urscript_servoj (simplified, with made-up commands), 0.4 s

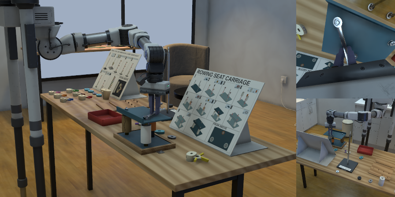R joints 11 98 98 98 83 81 41, 511 -449 138, 0 0 -100, -52 85 0, 13. Torso joints 607. Base. Camera -299 -1731 539, 51 83 -23, 85 -52 0
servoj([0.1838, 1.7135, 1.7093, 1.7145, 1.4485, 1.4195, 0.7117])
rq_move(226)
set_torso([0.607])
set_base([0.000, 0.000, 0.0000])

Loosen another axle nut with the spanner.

servoj([0.1818, 1.7224, 1.6974, 1.7129, 1.4355, 1.4291, 0.7192])
rq_move(255)
set_base([0.000, 0.000, -0.0001])
